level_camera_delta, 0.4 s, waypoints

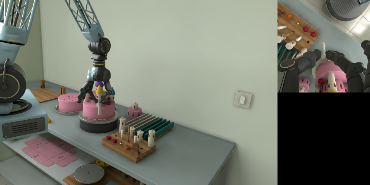R -182 395 1118, 0 100 0, -99 0 10, 6, tips 0 -17 174, 30 94 176, 0 12 176, -30 95 176. Base. Camera 658, 2 29 96, 100 -6 0

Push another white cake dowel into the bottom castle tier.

R383479596500499502494t500519491i500500500m500471485r500501499 B500500500
